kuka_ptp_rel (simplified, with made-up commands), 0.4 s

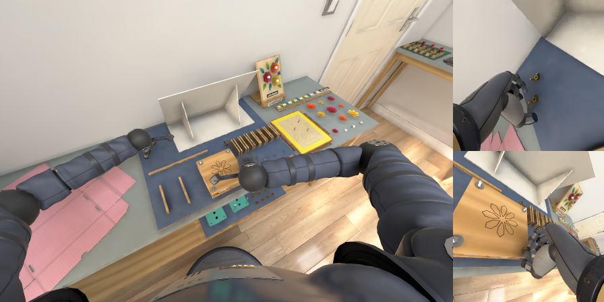R joints 59 38 -96 126 16 -96 92, 427 -122 60, 5 -14 -99, 100 -7 6, 2, tips 18 34 106, 20 56 108, 7 45 63, -10 42 56, -22 42 51. L joints 54 41 -75 87 21 -74 66, 614 292 29, -2 26 -97, -96 -27 -5, 17, tips 17 -25 107, 17 -69 108, 6 -44 74, -10 -40 66, -22 -39 59. Torso joints 729. Base. Head -8 53. Camera 123 -10 631, 59 -8 -80, -13 -99 0

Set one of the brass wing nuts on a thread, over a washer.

R: PTP_REL {A1 0.02, A2 -0.04, A3 0.02, A4 -0.05, A5 0.05, A6 0.01, A7 -0.03}
R: GRIP(0.0)
R: SET_thumb({thumb_x -0.3, thumb_y -2.8, thumb_z 1.5})
R: SET_index({index_x -0.4, index_y 3.0, index_z 1.6})
L: PTP_REL {A1 -0.49, A2 -0.12, A3 -0.15, A4 -0.56, A5 -0.44, A6 1.03, A7 -0.07}
L: GRIP(11.8)
L: SET_thumb({thumb_x 0.1, thumb_y -5.0, thumb_z 0.0})
L: SET_index({index_x 0.0, index_y 5.4, index_z -0.5})
